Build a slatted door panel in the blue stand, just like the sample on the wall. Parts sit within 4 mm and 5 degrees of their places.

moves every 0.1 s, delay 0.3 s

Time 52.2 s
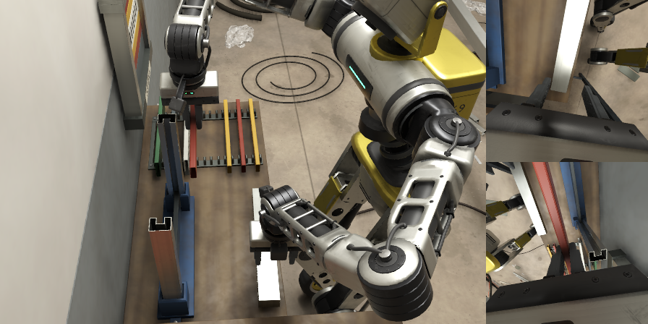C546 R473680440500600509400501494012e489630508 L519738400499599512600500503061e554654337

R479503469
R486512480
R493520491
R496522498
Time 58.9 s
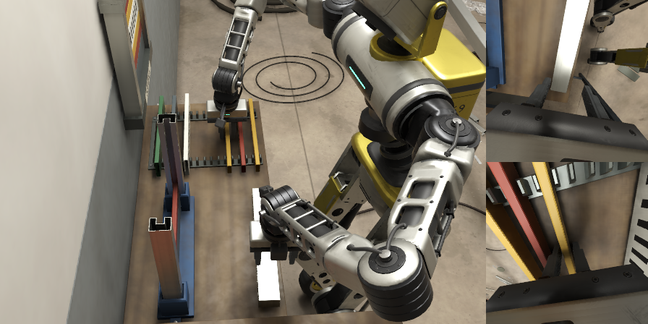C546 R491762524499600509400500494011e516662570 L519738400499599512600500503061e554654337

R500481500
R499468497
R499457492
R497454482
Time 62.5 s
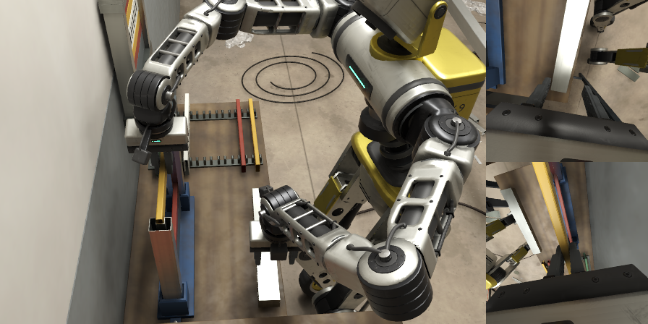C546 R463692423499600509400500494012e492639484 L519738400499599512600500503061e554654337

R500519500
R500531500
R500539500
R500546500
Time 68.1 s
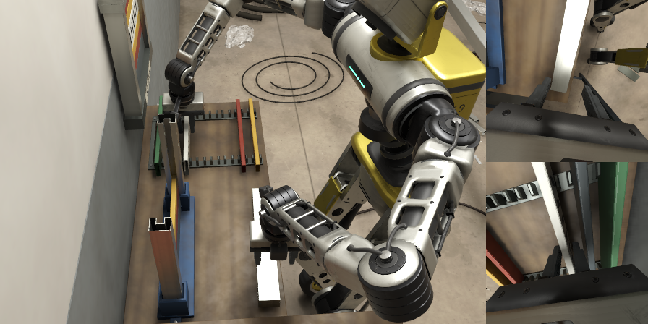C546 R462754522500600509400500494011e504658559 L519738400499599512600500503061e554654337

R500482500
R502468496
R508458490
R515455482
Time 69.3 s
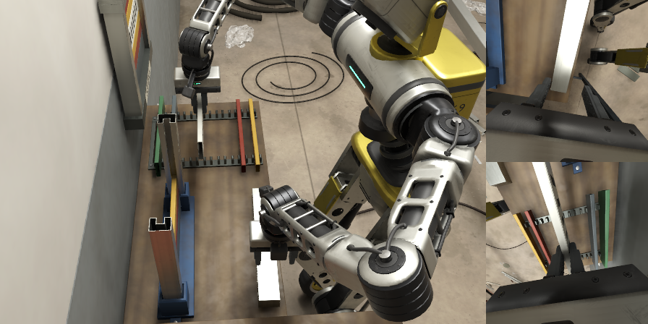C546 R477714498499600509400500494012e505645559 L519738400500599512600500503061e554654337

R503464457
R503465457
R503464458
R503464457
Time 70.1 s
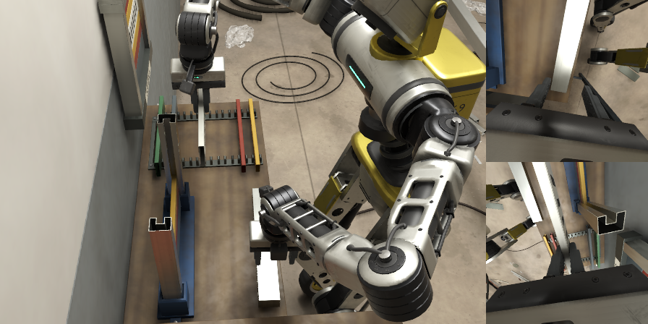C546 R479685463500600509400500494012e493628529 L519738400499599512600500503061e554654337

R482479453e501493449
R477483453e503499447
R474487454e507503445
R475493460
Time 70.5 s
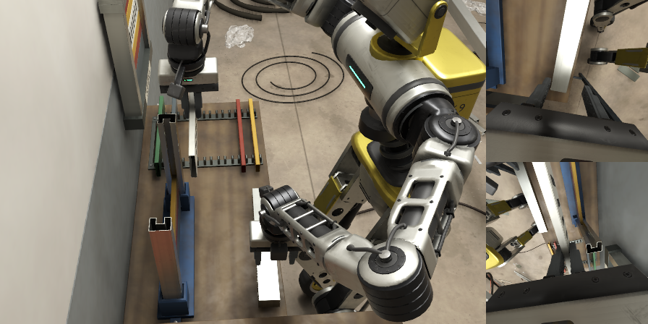C546 R473673440500600509400501494012e492623508 L519738400499599512600500503061e554654337

R479502468
R485512479
R492520491
R496521499
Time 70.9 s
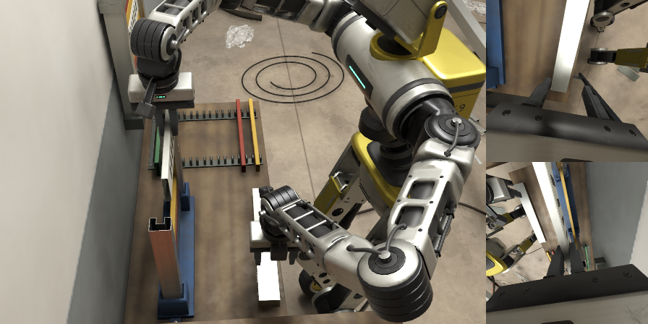C546 R464672424500600509400501494012e496626485 L519738400499599512600500503061e554654337

R498517501
R500514500
R500515500
R500513501
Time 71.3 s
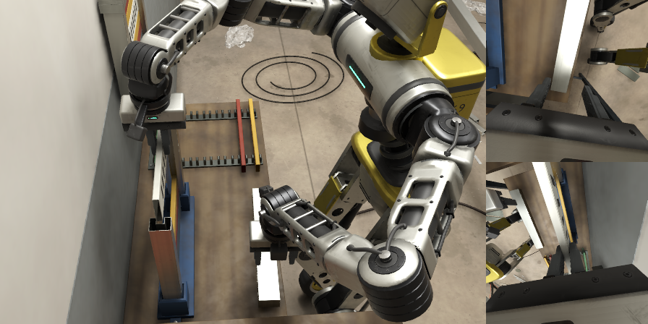C546 R463680423500600509400500494012e495630482 L519738400499599512600500503061e554654337

R500506501
hold
R500499500
hold
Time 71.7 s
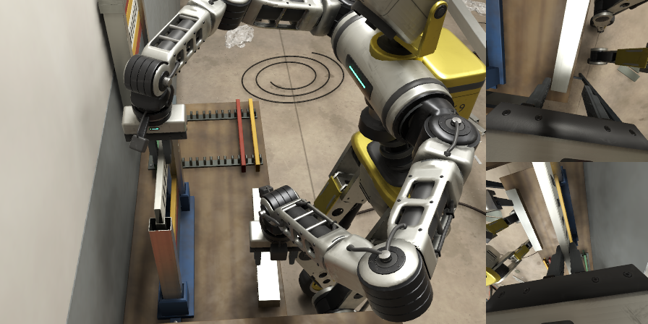C546 R463684423500600509400500494012e494632483 L519738400499599512600500503061e554654337

R500505500
R500515500
R500527500
R500538500
R500546500
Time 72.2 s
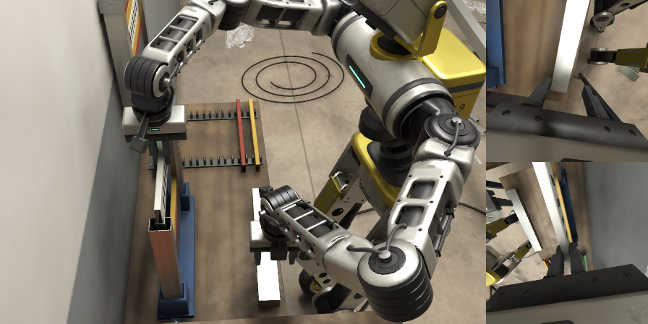C546 R463687423500600509400500494012e493634483 L519738400499599512600500503061e554654337

R500550500
R501547500
R501539500
R500529500
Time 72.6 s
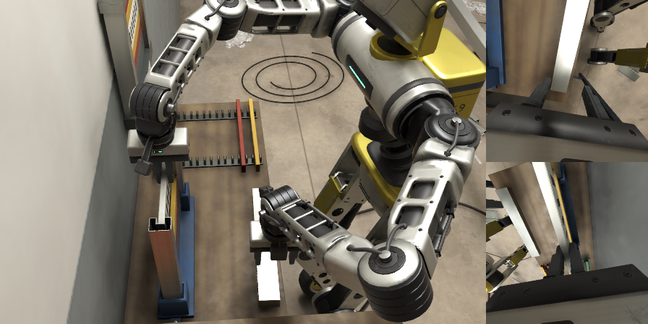C546 R463706423500600509400500494012e491643484 L519738400499599512600500503061e554654337

R500522500
R500516500
R500510499
R500506500500500500511
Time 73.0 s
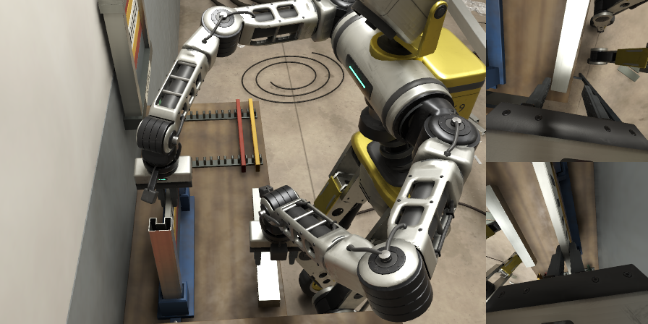C546 R463721423500600509400500494012e490650483 L519738400499599512600500503061e554654337

hold
hold
hold
R500500500
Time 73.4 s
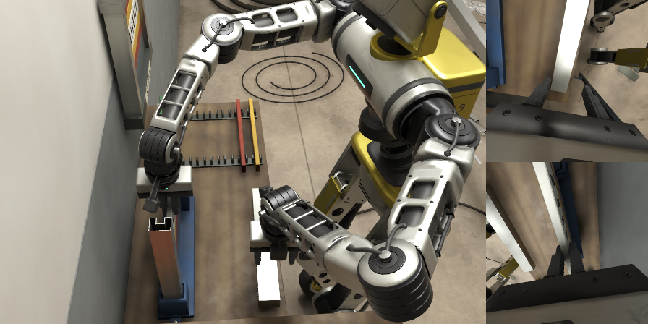C546 R463724423500600509400500494023e490652482 L519738400499599512600500503061e554654337

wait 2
R500488500
R502476501
R513471505
R527475509
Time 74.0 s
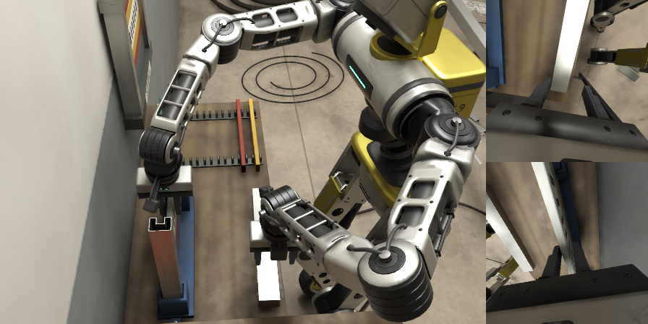C546 R463722423500600509400500494023e490651483 L519738400499599512600500503061e554654337

R539485514e496477523
R547495518
R547504525
R542510532
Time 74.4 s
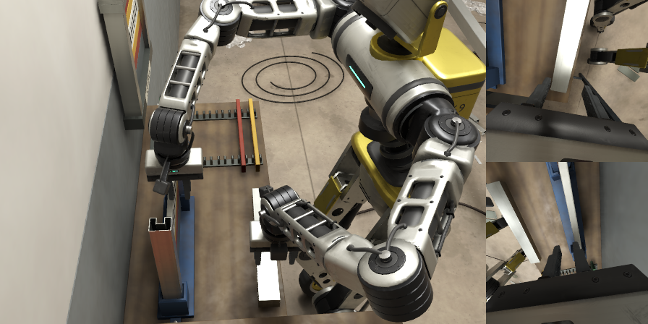C546 R476712427499600509400500494023e489642490 L519738400499599512600500503061e554654337

R532516540
R522519545
R517522548
R515523549
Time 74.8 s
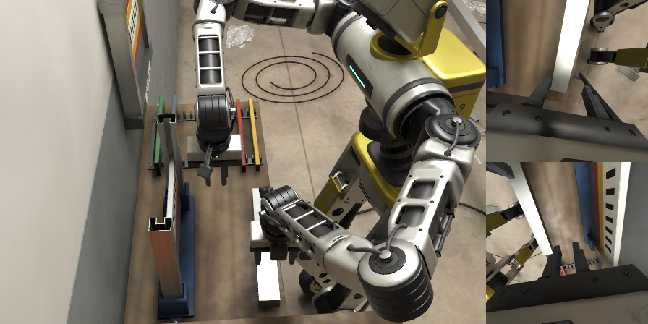C546 R491716440499600509400500494023e487638504 L519738400499599512600500503061e554654337

R514523549e503504538
R514523548
R514522548
R515522549
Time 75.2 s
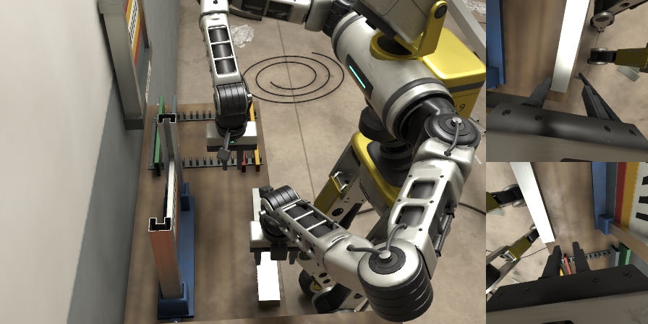C546 R498726461500600508400500494023e487641521 L519738400499599512600500503061e554654337

R515522549e515522548
R515523548e522534554
R514523548e531537557 Le500500499
R513523549e540532555
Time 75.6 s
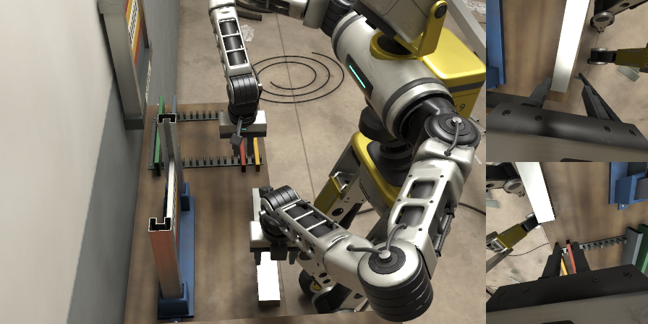C546 R505736484500600508400500494023e492647540 L520738400499599512600500503061e554654337

R512523549e545521551
R509523549e548513544
R504523546e546507536
R500523542e539503526
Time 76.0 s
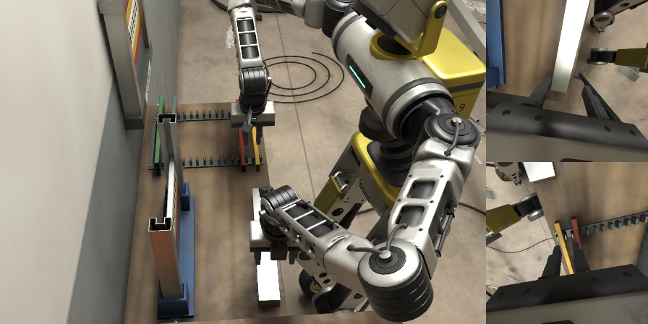C546 R510745503500600508400500494023e509660564 L519738400499599512600500503061e554654337

R499522534e526501515
R499521524e513499508
R499519514e503504500
R499516507e499505499
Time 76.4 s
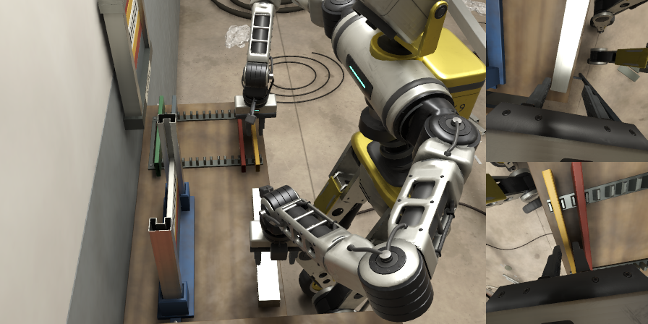C546 R511755521500600509400500494023e525662575 L520738400499599512600500503061e554654337

R499509502e499503500
hold
hold
hold
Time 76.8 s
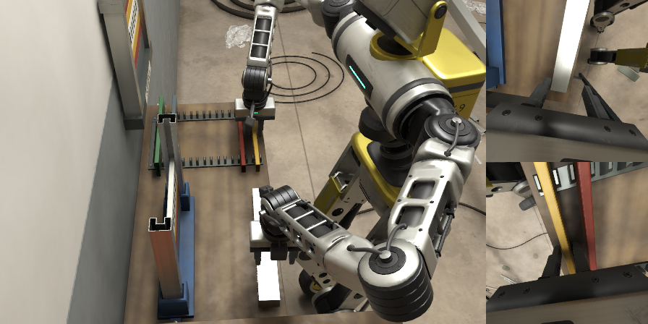C546 R510762525500600509400500494023e526663575 L519738400499599512600500503061e554654337

hold
R500500500500500500477
hold
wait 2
R500498500
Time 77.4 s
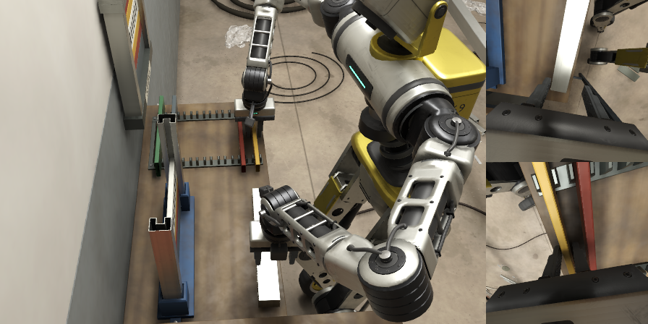C546 R510762525500600509400500494011e526663575 L519738400499599512600500503061e554654337

R500488500
R500476499
R498464495
R495457488
R491458477
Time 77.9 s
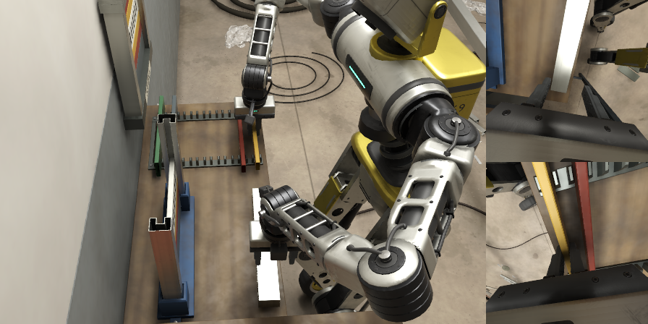C546 R510757525500600508400500494012e529661577 L519738400499599512600500503061e554654337

R487462468
R485465463
R484466462
R484467461e461492474
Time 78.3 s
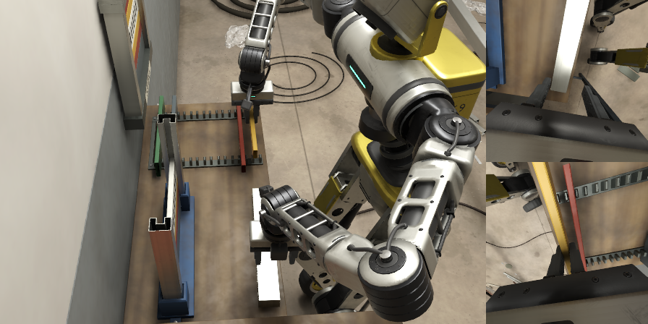C546 R507739516499600509400500494012e526659576 L519738400499599512600500503061e554654337

R484467461e462488470
R484467461
R485466461
R485466462
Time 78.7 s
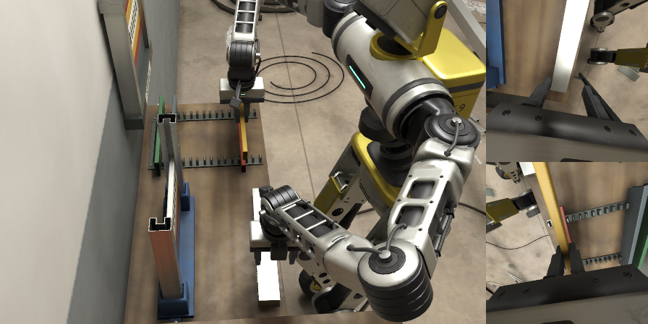C546 R500724499500600509400500494012e509656564 L519738400499599512600500503061e554654337

R484467462
R484467461
R484466461
R485466462
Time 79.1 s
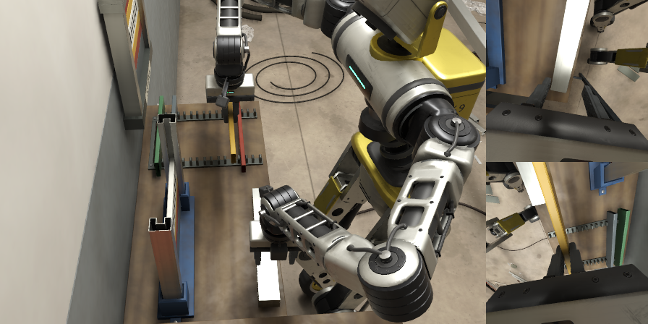C546 R492708480500600509400500494012e497651549 L519738400499599512600500503061e554654337

R484467462e488481461
R483469461e491480461
R482470460
R481473459
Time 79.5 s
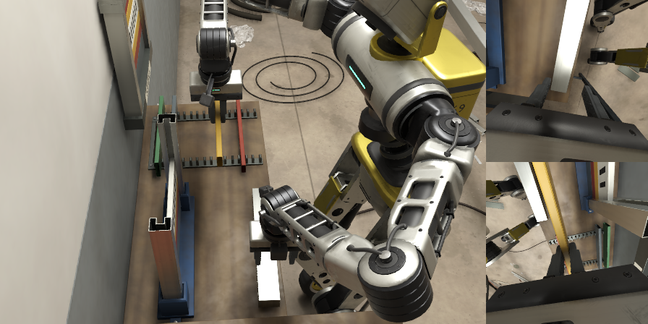C546 R486695466500600509400500494012e490643533 L519738400499599512600500503061e554654337

R479476458
R476481456
R474485456
R473488457
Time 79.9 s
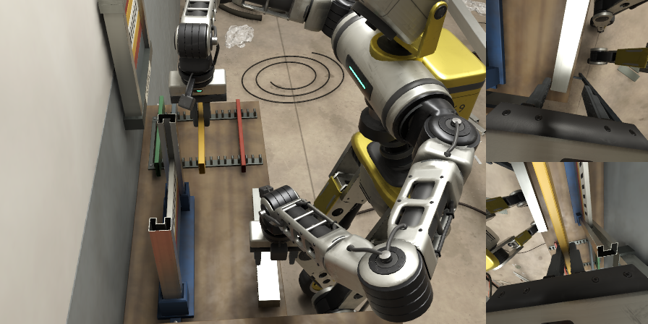C546 R477682445500600509400501494012e488637514 L519738400499599512600500503061e554654337

R475491460
R479500468
R484510477
R490518488
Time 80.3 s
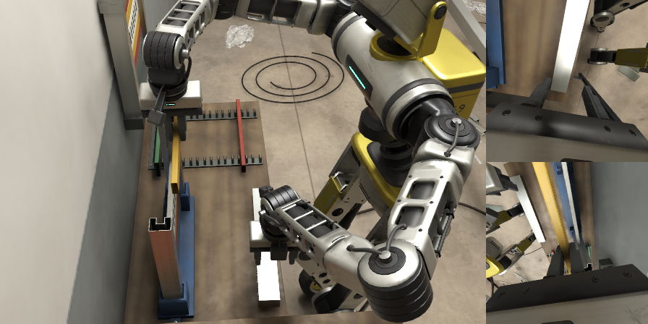C546 R466678427500600509400501494012e490635491 L519738400499599512600500503061e554654337

R496521496
R499519500
R499515501
R500514501
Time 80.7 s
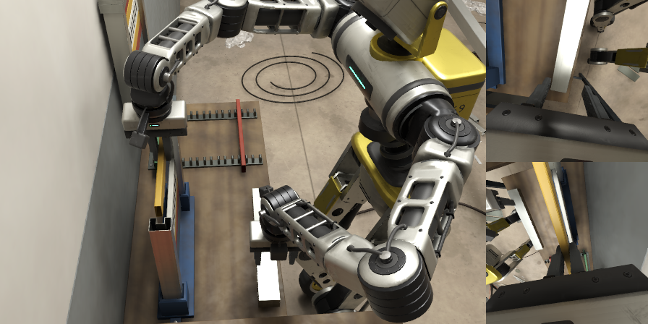C546 R463684423500600509400500494012e492638483 L519738400499599512600500503061e554654337

R500514500
R500510500
hold
hold
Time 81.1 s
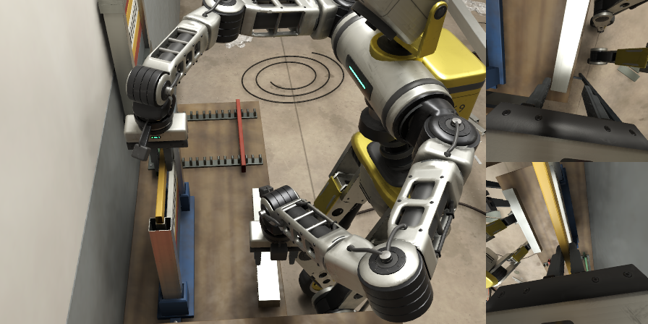C546 R463691423500600509400500494012e491642484 L519738400499599512600500503061e554654337

hold
R500510500
R500521500
R500532500
R500536500
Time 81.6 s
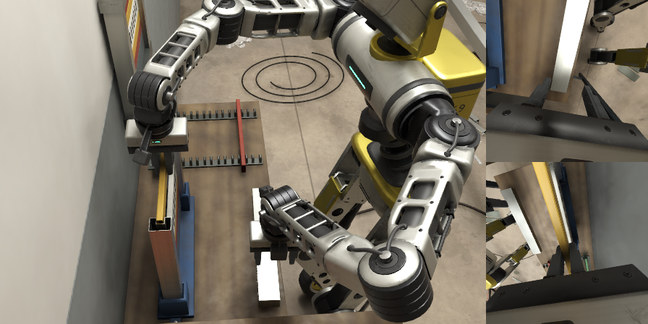C546 R463692423499600509400500494012e491643484 L519738400499599512600500503061e554654337

R500534500
R500527500
R500521500
R500517500
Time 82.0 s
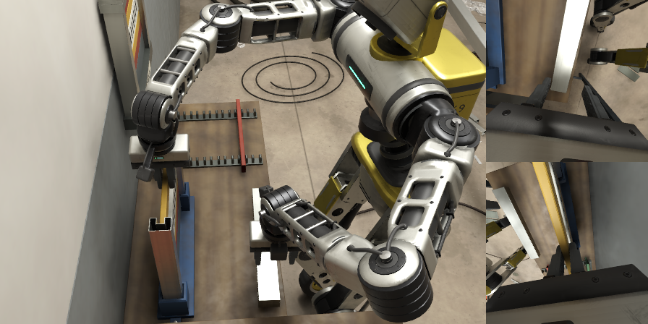C546 R463708423500600509400500494012e490650485 L519738400499599512600500503061e554654337

R500512500
R500508500500500500511
R500504500
hold
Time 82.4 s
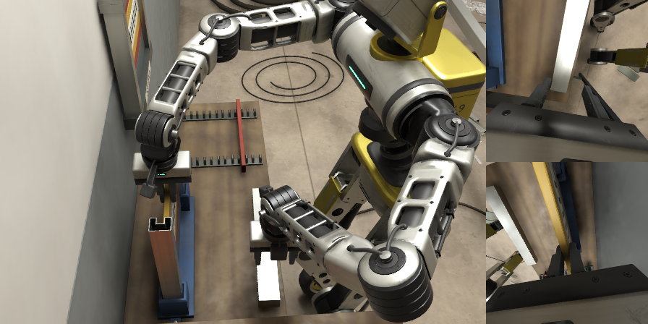C546 R463716423500600509400500494012e490654485 L519738400499599512600500503061e554654337

hold
hold
hold
R500487500
R502475501
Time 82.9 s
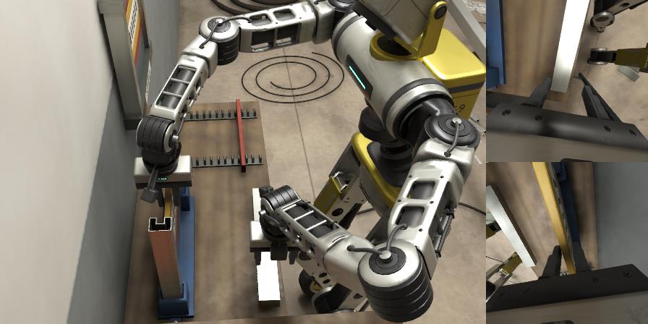C546 R463717423500600509400500494023e490655485 L519738400499599512600500503061e554654337

R513471505
R527475509
R539484514
R547495518
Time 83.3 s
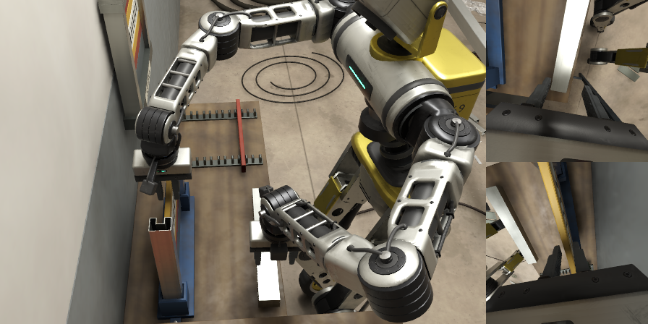C546 R465709423499600509400500494023e489650487 L519738400499599512600500503061e554654337

R547506526
R540512533
R528519541
R517525546e498508543
